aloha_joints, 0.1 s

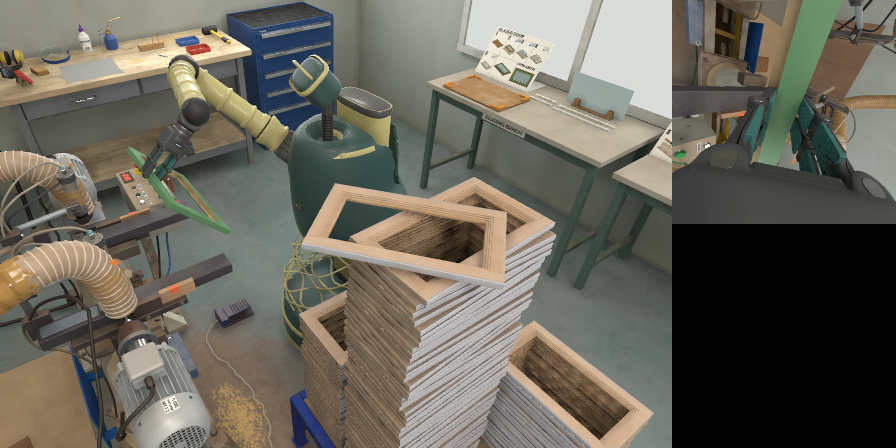R joints 139 35 78 112 87 82 -10, 700 -47 367, 73 -5 -68, 68 -4 73, 30. Torso joints 405. Base. Camera 1043 1283 1153, -49 -61 -62, -78 63 0
[2.424, 0.605, 1.364, 1.956, 1.510, 1.433, -0.171, 0.26, 0.405, 0.000, 0.000, 0.000]

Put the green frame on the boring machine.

[2.389, 0.517, 1.360, 1.873, 1.488, 1.426, -0.152, 0.00, 0.405, 0.000, 0.000, 0.000]
